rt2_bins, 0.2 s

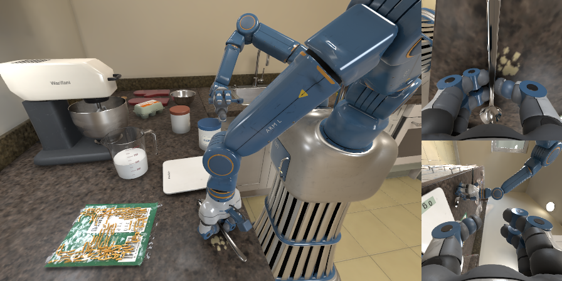R 420 12 1108, 0 100 0, 0 0 100, 30, tips 0 -27 116, 15 25 117, -15 26 117. L 457 343 922, 2 -2 -100, 80 60 0, 3, tips 0 14 106, 15 -12 109, -15 -12 109. Camera 489 649 1343, -3 -87 -50, -100 4 0

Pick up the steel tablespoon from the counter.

0 128 128 128 128 128 128 188 128 128 128 128 128 128 128 128 128 128 128 128 128 128 128 255 128 128 128 128 128 128 128 128 128
